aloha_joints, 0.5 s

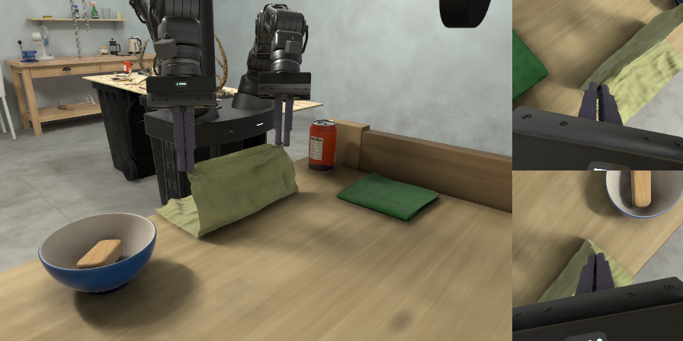R joints 29 32 4 61 -26 60 15, 603 -566 121, 25 -19 -95, -60 -80 0, 2. L joints -48 74 -15 36 6 55 -14, 607 -321 113, 31 -40 -86, -80 -59 -2, 6. Torso joints 594. Camera 1108 -916 339, -65 67 -36, 72 70 0
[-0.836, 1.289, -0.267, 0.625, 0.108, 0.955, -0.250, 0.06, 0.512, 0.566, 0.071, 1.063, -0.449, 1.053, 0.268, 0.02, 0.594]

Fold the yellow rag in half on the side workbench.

[-0.848, 1.305, -0.259, 0.654, 0.175, 1.066, -0.520, 0.04, 0.586, 0.465, 0.066, 1.289, -0.421, 0.966, 0.237, 0.00, 0.595]
